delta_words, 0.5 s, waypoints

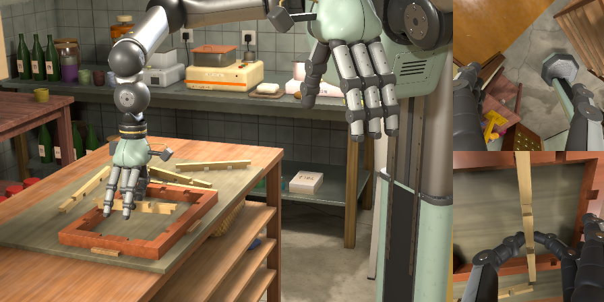R -215 553 1348, -3 100 -8, -36 -9 -93, 6, tips 0 -12 144, 23 81 144, 0 12 145, -23 81 144. L 132 204 775, 0 100 0, -39 0 92, 126, tips 0 76 145, 23 -74 147, 0 -74 147, -23 -74 147. Base. Camera 628, -1 31 95, 100 2 0

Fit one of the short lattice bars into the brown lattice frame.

R right 4 down 11 away 1 tipaway 1 tipleft 2 close 6t500523488i500500500m500467480r500500500 L right 0 tipaway 0 B500500500
